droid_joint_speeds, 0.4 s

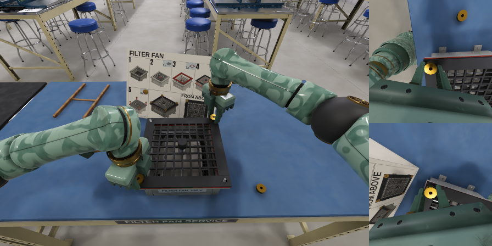R joints 84 16 -77 64 111 -113 140, 586 -110 129, 0 0 -100, -84 -55 0, 28. L joints 65 35 -68 130 123 -137 -147, 343 124 128, 0 0 -100, 96 -26 0, 29. Torso joints 334. Base. Head 0 46. Camera 148 0 552, 69 0 -72, 0 -100 0

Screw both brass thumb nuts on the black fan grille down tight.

[0.04, 0.02, -0.07, 0.02, 0.03, 0.05, 0.51, 1.00, -0.06, -0.02, 0.07, 0.00, 0.05, -0.10, -0.47, 1.00, 0.000, 0.000, 0.000, 0.000, 0.00, 0.00]
